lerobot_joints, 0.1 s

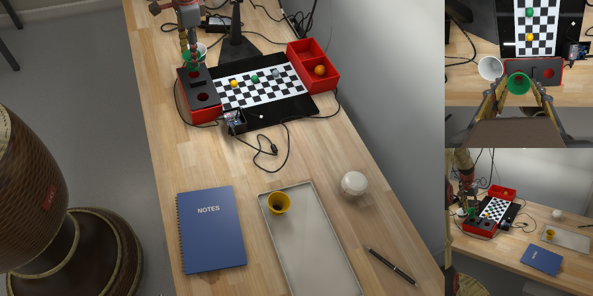R joints -44 32 30 76 0 42 21, 498 453 148, 0 0 -100, 39 -92 0, 54. Torso joints 262. Base. Camera 665 -321 836, -6 55 -83, 100 9 -1
{"j1.pos": -44.0, "j2.pos": 31.5, "j3.pos": 29.6, "j4.pos": 76.2, "j5.pos": 0.0, "j6.pos": 42.2, "j7.pos": 21.0, "grip.pos": 41, "t1.pos": 262.2, "forward.pos": 0.0, "left.pos": 0.0, "turn_left.pos": 0.0}

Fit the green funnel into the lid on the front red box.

{"j1.pos": -44.0, "j2.pos": 32.0, "j3.pos": 29.7, "j4.pos": 76.0, "j5.pos": 0.0, "j6.pos": 41.7, "j7.pos": 20.9, "grip.pos": 39, "t1.pos": 262.2, "forward.pos": -0.1, "left.pos": 0.0, "turn_left.pos": 0.0}
